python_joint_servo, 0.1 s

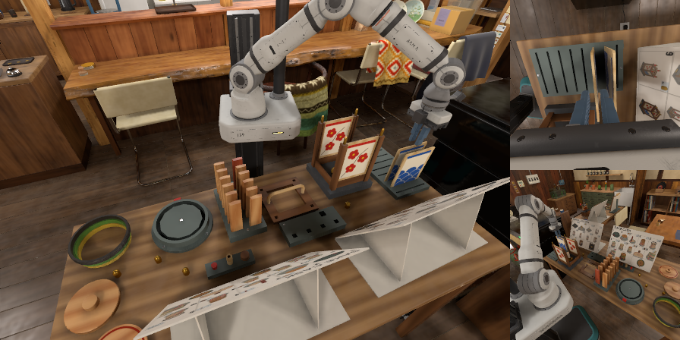R joints -59 44 78 0 58 -46, 385 551 191, 0 0 -100, 96 27 0, 16. Torso joints 544. Base. Camera 1044 -35 693, -74 4 -67, 7 100 -2
arm.servo_j([-1.038, 0.764, 1.360, 0.003, 1.015, -0.808])
arm.gripper.move(0.016)
torso.move(0.544)
base.move(0.000, 0.000, 0.000)

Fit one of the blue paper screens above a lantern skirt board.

arm.servo_j([-1.037, 0.798, 1.383, 0.005, 0.954, -0.810])
